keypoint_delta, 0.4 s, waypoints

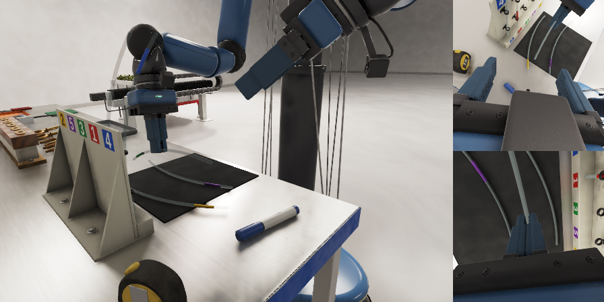R -154 188 574, 8 97 -24, -69 -13 -72, 5. L 45 39 413, -72 64 26, 34 0 94, 94. Base. Camera 1133, -1 33 94, 100 3 0

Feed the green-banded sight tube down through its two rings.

R479438539523454404525449417 L500500501500500499500500499 B500500500
